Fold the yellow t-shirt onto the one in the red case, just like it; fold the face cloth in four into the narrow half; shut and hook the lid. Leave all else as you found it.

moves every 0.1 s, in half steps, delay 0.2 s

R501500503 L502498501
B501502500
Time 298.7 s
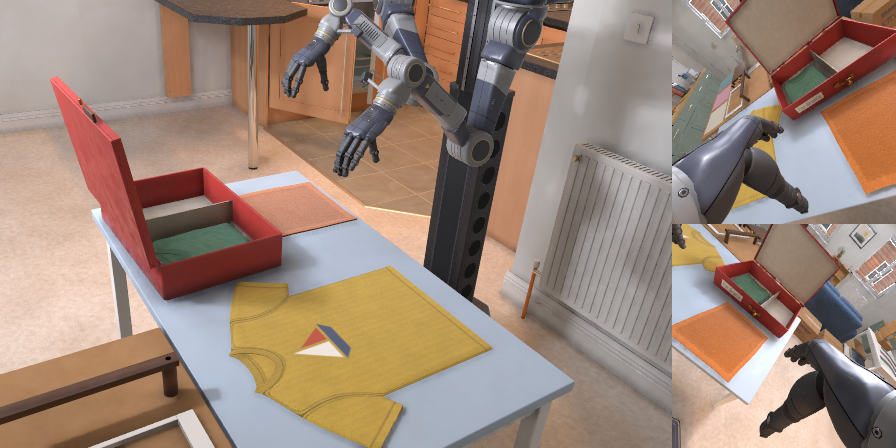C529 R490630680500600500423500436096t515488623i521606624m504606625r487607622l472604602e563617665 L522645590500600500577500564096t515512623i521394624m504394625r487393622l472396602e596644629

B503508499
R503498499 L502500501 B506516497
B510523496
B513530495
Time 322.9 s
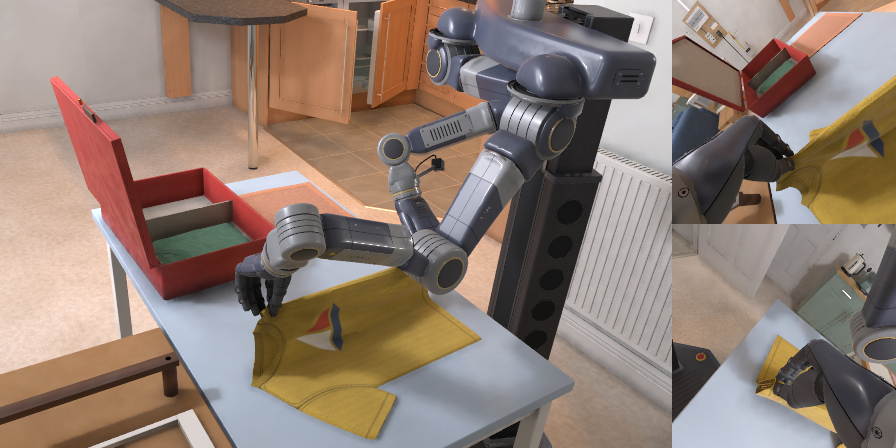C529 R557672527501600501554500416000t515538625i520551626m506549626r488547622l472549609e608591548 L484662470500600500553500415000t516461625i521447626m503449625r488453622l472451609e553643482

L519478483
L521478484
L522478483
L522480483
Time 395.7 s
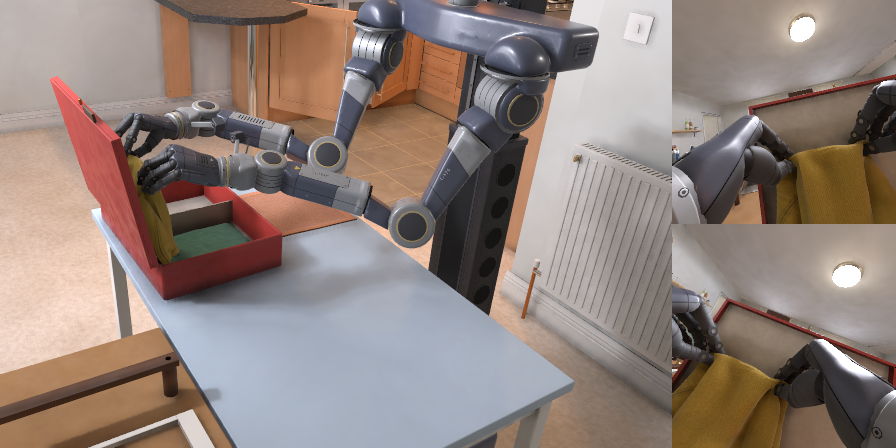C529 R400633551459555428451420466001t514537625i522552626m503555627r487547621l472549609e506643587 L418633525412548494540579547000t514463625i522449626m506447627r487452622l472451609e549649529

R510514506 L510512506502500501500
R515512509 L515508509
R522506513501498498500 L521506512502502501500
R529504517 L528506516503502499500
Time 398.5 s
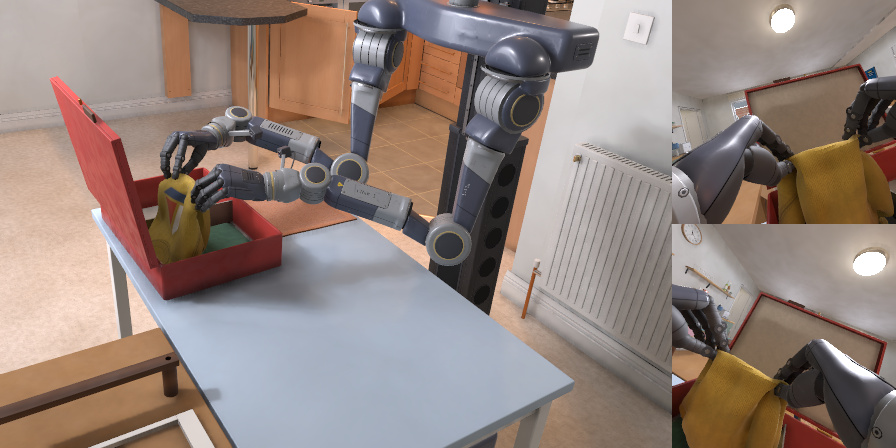C529 R422648567471566431449428453001t514537625i522552626m503555627r487547621l472549609e520656600 L440648541420560504556573540000t514463625i522449626m506447627r487452622l472451609e570660533

R523518516513494498500 L523518516494508487500
R522518513513492498500 L521518515494508487500
R521518512511492497500 L521520515495508485500
R520518514511494497500 L520518514497508486500
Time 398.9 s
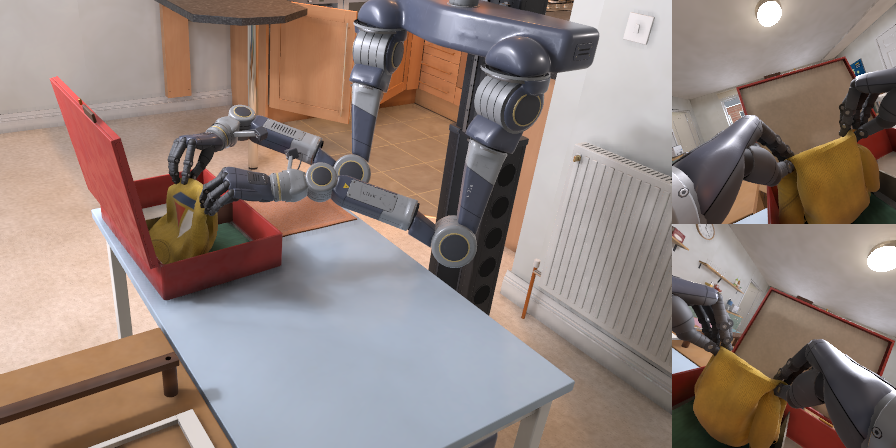C529 R428653570475573436451434443001t514537625i522552626m503555627r487547621l472549609e521658604 L446653545427568506565568533000t514463625i522449626m506448627r487453622l472451609e573661532

R520518514513494498500 L520518514495508488500
R521518512513492498500 L519518511494508487500e505498487
R519518511513492498500 L518516513494508487500
R517516510513494498500 L515516509495506485500
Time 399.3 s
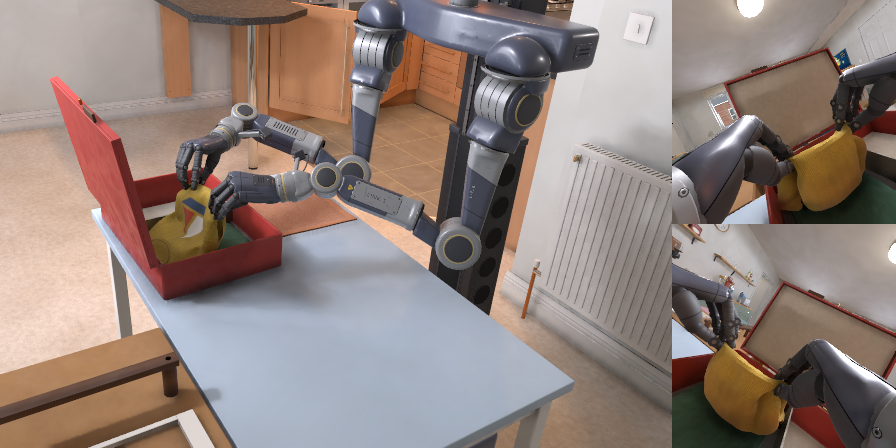C529 R432658573480579442453440435001t514537625i522552626m503555627r487547621l472549609e522659606 L450658548434575507574562526000t514463625i522449626m506448627r487453622l472451609e575661531

R515516509513494498500 L514516511495506485500
R515516509515494498500 L514516511495506485500
R515516509515496498500 L514516511494506483500
R516516507514494499500 L513516510494506483500
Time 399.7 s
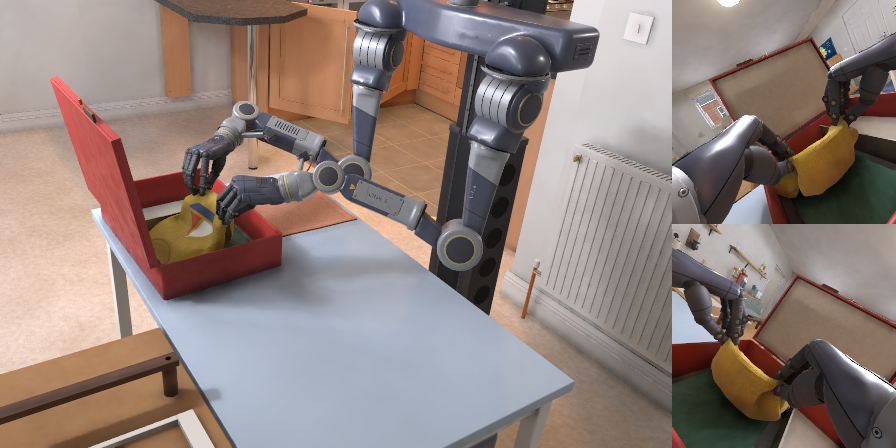C529 R435662576484585449455448427001t514537625i522552626m503554627r487547621l472549609e522659608 L453662550444582507582554520000t514463625i522449626m506448627r487453622l472451609e575661529

R515516506514494499500e499500497 L513516510495506485500
R514516508515494498500 L513516510495506485500
R515516506515494498500 L512514507496506484500
R512516507515496498500 L511516509494506483500
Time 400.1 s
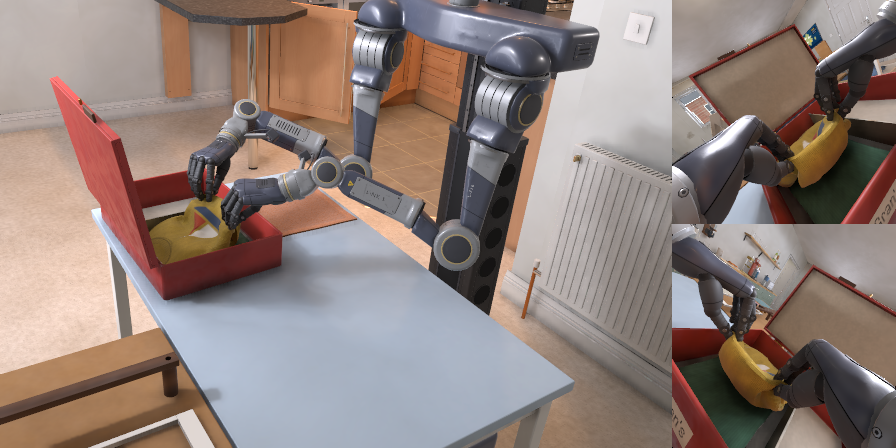C529 R438667578487590459458457420001t514537625i522552626m503554627r487547621l472549609e522660609 L456667552455589505589544514000t514463625i522449626m506448627r487453622l472451609e572660527

R512516507515496498500 L511516509493506484500
R512514507515496498500 L511516509496506484500
R513514505514496497500 L511516509496504484500
R511516504514496497500 L509514508496504484500
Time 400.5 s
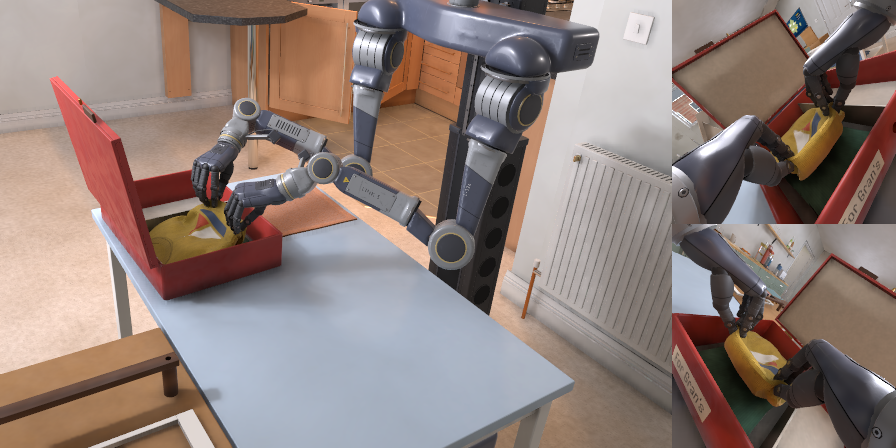C529 R440670579490594468460467415001t514537625i522552626m503554627r487547621l472549609e523660610 L458670553465594503593535509000t514463625i522449626m506448627r487453622l472451609e569658525

R511516504514496497500 L509516508496504484500
R511516504514496497500 L509516508496502484500
R511516504514498497500 L509516508496502484500
R511516504514498497500 L509514508496504484500
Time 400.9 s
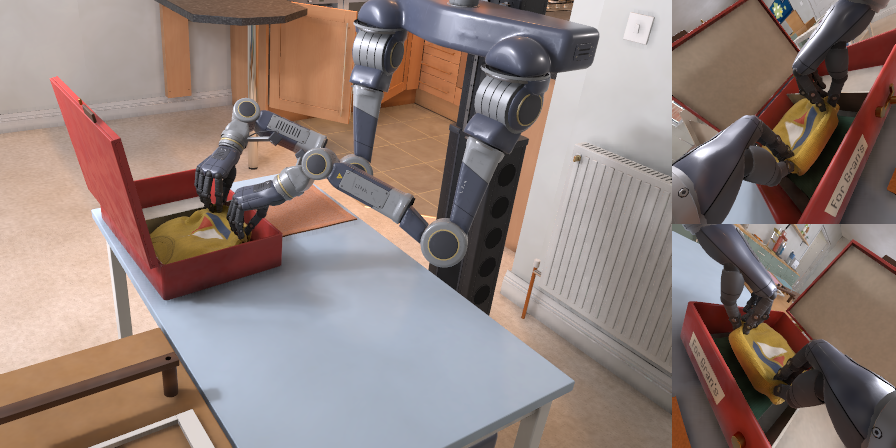C529 R443674581493597478462477411001t514537625i522551626m503554627r487547621l472549609e523660610 L461674555477597501597522505000t514463625i522449626m506448626r487453622l472451609e564656524

R510514503514496497500 L509514505496504484500
R507508504508498498500 L505508503
R503500502503500499500 L502502501499500497500
hold
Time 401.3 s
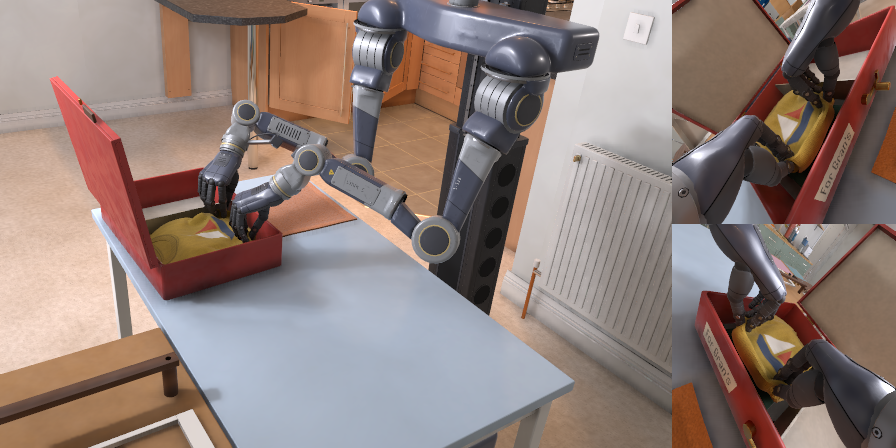C529 R445678582496599488463487408001t514537625i522551626m503554626r487547621l472549609e523660610 L462678557489599499599511503000t514463625i522449626m506448626r487453622l472451609e560655523

hold
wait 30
Rt505536482i497480490m502488494r500502501l500502500 Lt505467484i497520490m499511494r500499500l500499500
R501500498501500498500t503520491i498493496m501498497r500509501l498507501 L503498499501500498500t503482492i498507496m499501497r500492501l499492501
R501498498502500497500t501498498i499510500m501510499r500516501l499517501 Lt501503499i499490501m499489500r499484501l499486501
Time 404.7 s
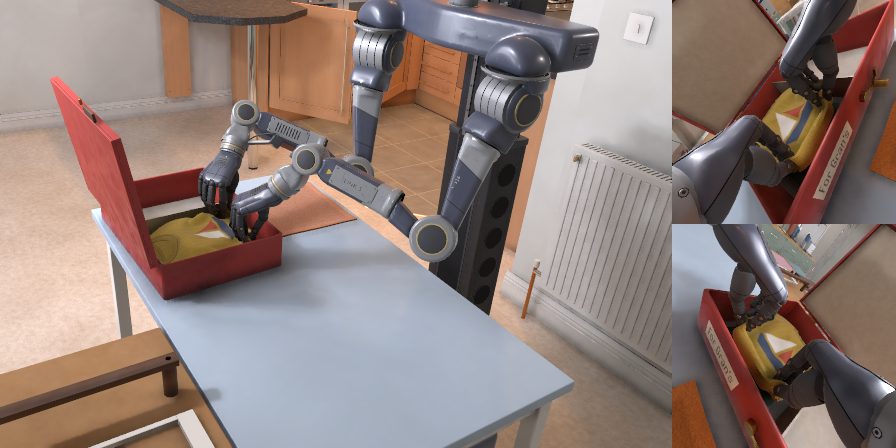C529 R445678582496599488463487408001t514537625i522551626m503554626r487547621l472549609e523660610 L462678557490599499599510503000t514463625i522449626m506448626r487453622l472451609e560654523

Rt501488499i500515500m500511499r500518500l500518500 L502496501501500498500t501512500i500484500m500487499r500482500l500481500
R503496499501500498500t501485500i500517499m501513499r501511500 L502496501t501515501i500483500m500486499r501489499
R502496501501500498500i500510499m500508500r500508499l501507499 L502494501501500498500t500511501i500489499r501492499l500492499
R502496501503500499500t500496500i500503499m500504500l501504500 Lt500504500i500497499m500496500l501497499
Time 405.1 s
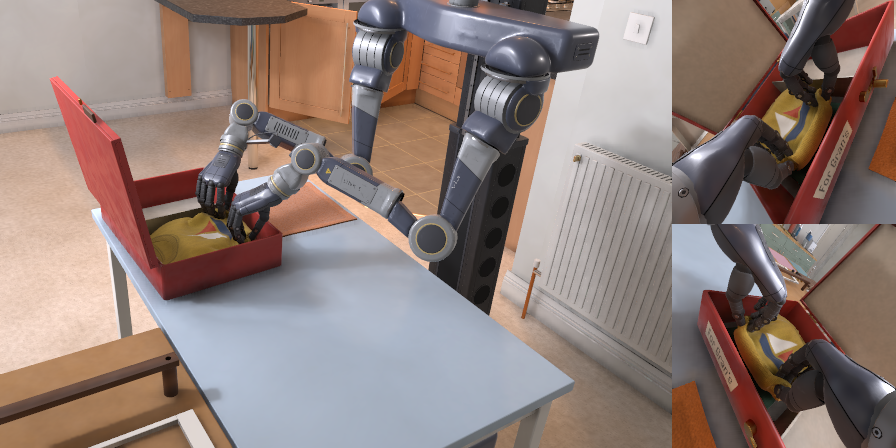C529 R445678582498599489463489408016t515532624i521563626m504563625r487564622l472566610e522660609 L462677557491600499600509503016t515469624i521438626m504437625r487436622l472435610e559654523

R503494499504500498500i500499500 L503494499503500499500t501500500
R503492499t500501500m500499500r500501500 L503494499t500499500
R501492498501500498500t500505500r500496500l500496500 L501492498501500498500
R501490498502500497500t500509499i500498500 L500490500502500497500
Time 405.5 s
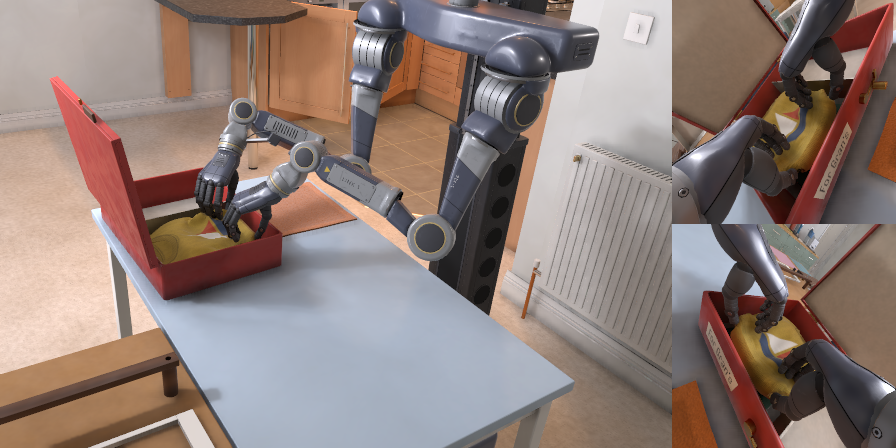C529 R445676582500600491462491408029t515525624i521569625m504569625r487569621l473571609e520659608 L463676557492600501600508503029t515475624i521431625m504431625r488431621l473430609e559654523

R502488501t501511498i500497499m500498499 L500486500502500497500
R502484501502500497500t500497500i500500501m500500501r500503500l500503500 L502482501502500497500
R502478501502500497500i500501500 L502480501502500497500e486488489
R502476501502500497500m500501501 L502476501502502497500
